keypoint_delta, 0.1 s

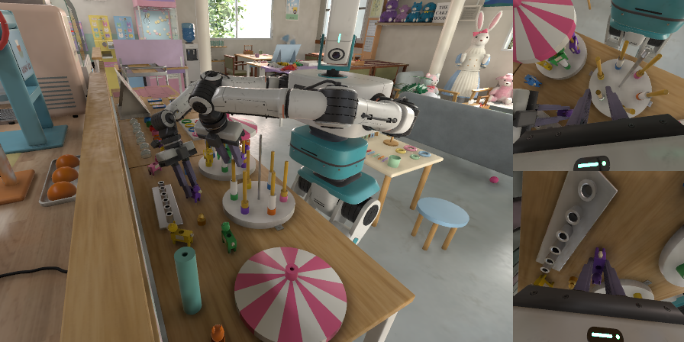R -215 515 779, 33 91 -24, 59 0 81, 24. L -67 376 750, 21 87 45, 91 1 -42, 36. Base. Camera 549, 1 48 88, 100 -2 0

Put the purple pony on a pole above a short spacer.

R501484500515500519486500480 L501466494499499502499500501
